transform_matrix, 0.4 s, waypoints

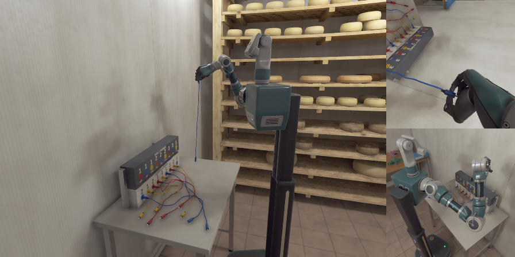R 350 -437 638, 64 -52 -56, 63 77 0, 2, tips 18 34 106, 18 57 108, 7 45 65, -10 42 57, -22 41 52. Base. Camera 444 1134 733, -4 -96 -27, -100 4 -2
matrix: -0.440 0.633 0.637 0.350 0.354 0.774 -0.524 -0.437 -0.825 -0.005 -0.565 0.638; gripper: 0.002; thumb: 0.018 0.034 0.106; index: 0.018 0.057 0.108; middle: 0.007 0.045 0.065; ring: -0.010 0.042 0.057; little: -0.022 0.041 0.052
base: 0.000 0.000 0.000

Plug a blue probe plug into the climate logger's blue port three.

matrix: -0.440 0.633 0.637 0.350 0.356 0.774 -0.524 -0.439 -0.824 -0.004 -0.566 0.638; gripper: 0.000; thumb: 0.018 0.036 0.105; index: 0.019 0.054 0.105; little: -0.021 0.041 0.051
base: 0.002 0.097 -0.025
